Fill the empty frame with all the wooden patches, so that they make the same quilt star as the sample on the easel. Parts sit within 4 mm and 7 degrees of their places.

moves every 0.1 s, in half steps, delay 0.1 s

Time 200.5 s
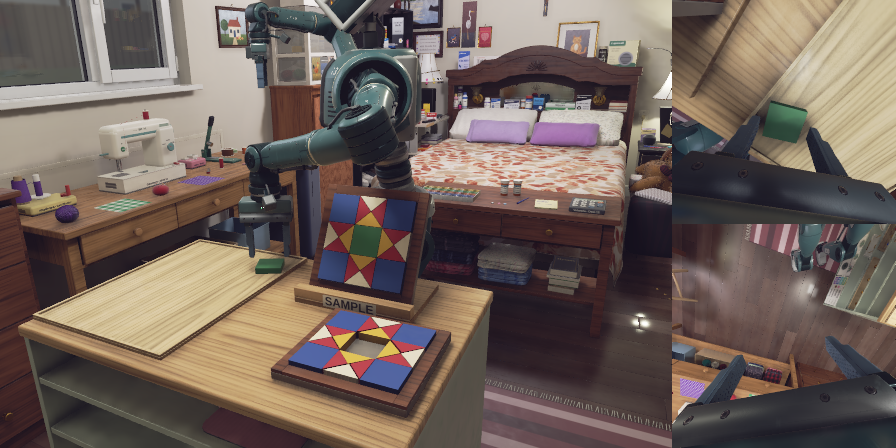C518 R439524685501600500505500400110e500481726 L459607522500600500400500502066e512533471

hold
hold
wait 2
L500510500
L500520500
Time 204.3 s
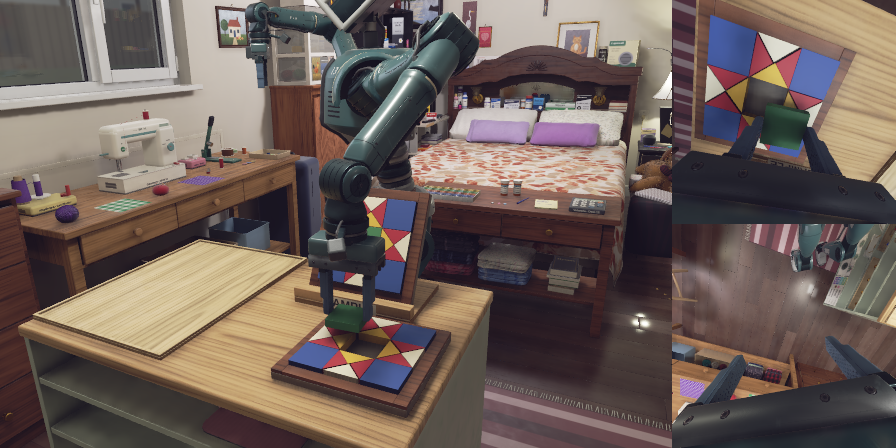C518 R439524685501600500505500400110e500480726 L502601436499600500409499540056e545499478

L526522466498510498500
L513520482498506500500
L503512492
hold
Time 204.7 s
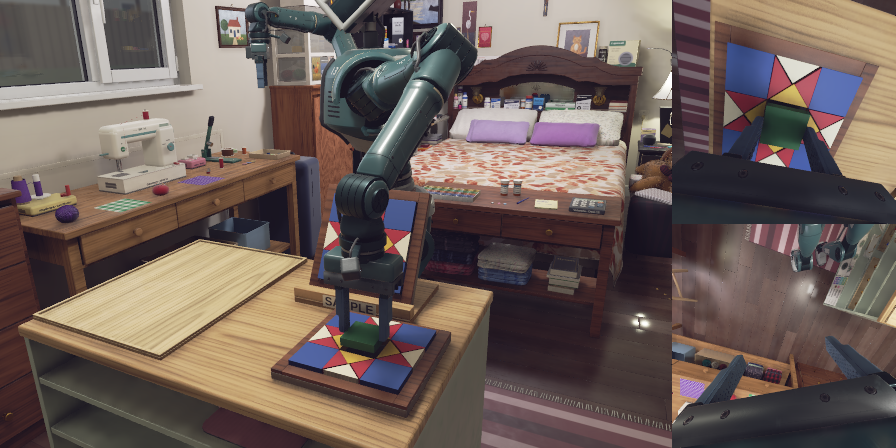C518 R439524684501600500505500400110e500480726 L507604430500600500411500546056e544503477

L500500500
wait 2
L500502500
L500508500
L500514502500502500500
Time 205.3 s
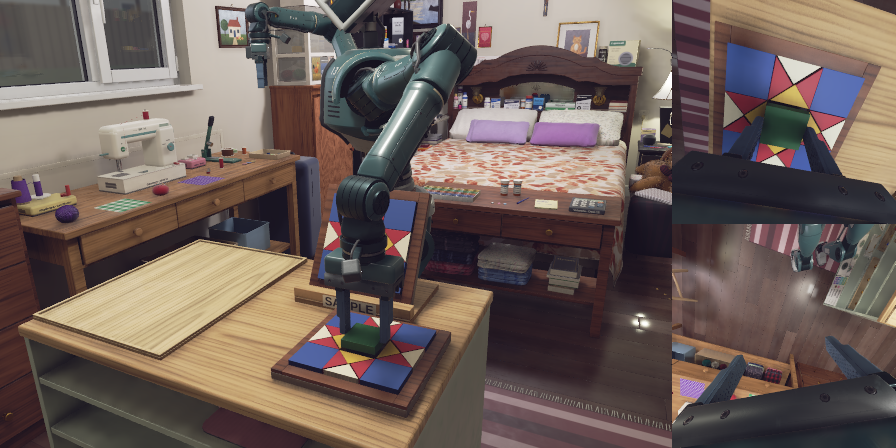C518 R439524685501600500505500400110e500480726 L507605430500600500411500546056e544503476

L500518502
L500516500
L500510498
L500504500
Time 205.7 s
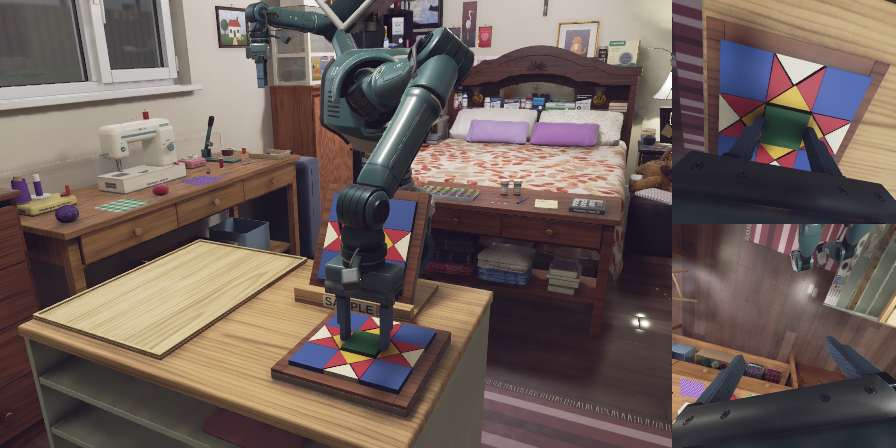C518 R439524684501600500505500400110e500480726 L507609430500600500411500546056e542505476

L500502502500500500510
L500500502500500500506
L500500500
hold
